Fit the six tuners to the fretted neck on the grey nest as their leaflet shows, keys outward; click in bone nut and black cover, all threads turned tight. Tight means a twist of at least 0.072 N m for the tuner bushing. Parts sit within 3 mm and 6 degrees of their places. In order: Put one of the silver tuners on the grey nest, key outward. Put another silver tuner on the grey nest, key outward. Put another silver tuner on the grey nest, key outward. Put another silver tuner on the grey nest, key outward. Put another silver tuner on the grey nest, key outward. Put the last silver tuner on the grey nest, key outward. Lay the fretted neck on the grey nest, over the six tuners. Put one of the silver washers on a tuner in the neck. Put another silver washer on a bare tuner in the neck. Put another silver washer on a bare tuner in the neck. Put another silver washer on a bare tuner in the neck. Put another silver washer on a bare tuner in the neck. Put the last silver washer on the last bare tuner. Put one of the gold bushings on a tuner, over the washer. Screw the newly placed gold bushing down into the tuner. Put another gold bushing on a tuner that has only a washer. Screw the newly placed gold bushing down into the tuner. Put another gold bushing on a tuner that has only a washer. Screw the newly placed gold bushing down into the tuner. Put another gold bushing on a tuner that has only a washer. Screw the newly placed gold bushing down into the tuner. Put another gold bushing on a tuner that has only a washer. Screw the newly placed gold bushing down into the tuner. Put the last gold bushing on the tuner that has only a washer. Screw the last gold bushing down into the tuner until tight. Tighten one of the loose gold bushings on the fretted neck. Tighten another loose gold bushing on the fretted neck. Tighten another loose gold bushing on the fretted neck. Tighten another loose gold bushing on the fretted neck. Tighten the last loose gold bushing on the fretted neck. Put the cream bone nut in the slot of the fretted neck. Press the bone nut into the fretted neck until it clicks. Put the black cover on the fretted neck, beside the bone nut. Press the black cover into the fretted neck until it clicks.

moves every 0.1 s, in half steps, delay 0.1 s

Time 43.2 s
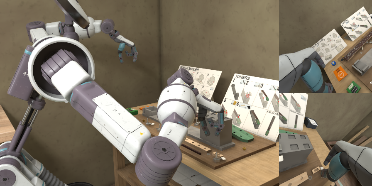C513 R572609531506600495592493462006t521540654i524577655m509555593e509595441 L478552720500600500407500464042t521485653i521400655m509446593e338501708

R497538445502520498500
R497532468500512500500
R499518486500506500500
hold
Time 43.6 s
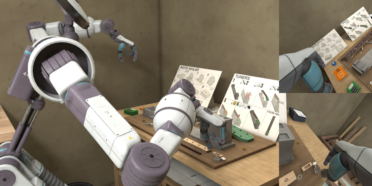C513 R571617518506600496586493449006t521540654i524577655m509555593e500594432 L478552720500600500407500465042t521485653i521400655m509446593e338501708

hold
hold
R507512511
R514522519
